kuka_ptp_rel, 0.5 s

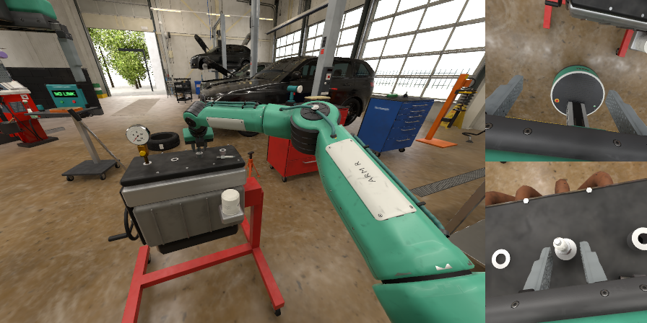R joints 114 10 -113 59 94 -63 49, 839 -58 47, 57 1 -82, 2 -100 0, 37. L joints 148 16 -136 50 145 -111 21, 614 235 336, 0 0 -100, 0 -100 0, 110. Torso joints 448. Camera 142 -29 337, 84 -28 -47, -32 -95 0

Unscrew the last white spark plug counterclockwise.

R: PTP_REL {A1 -4.74, A2 -17.94, A3 -5.96, A4 -27.81, A5 0.25, A6 -20.13, A7 25.71}
R: GRIP(0.0)
L: PTP_REL {A1 0.09, A2 -0.02, A3 0.02, A4 -0.02, A5 0.00, A6 -0.09, A7 0.05}
